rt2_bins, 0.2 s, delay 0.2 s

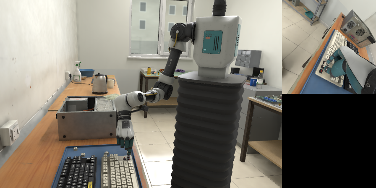R 435 -234 60, 0 0 -100, 76 65 0, 3, tips 15 34 124, 16 59 126, 7 45 63, -10 43 56, -22 41 51. Base. Camera 1149 237 529, -84 -49 -24, -51 86 3

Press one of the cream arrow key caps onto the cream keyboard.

0 128 128 123 128 128 128 255 128 128 128 128 128 128 128 128 128 128 128 128 128 128 128 128 128 128
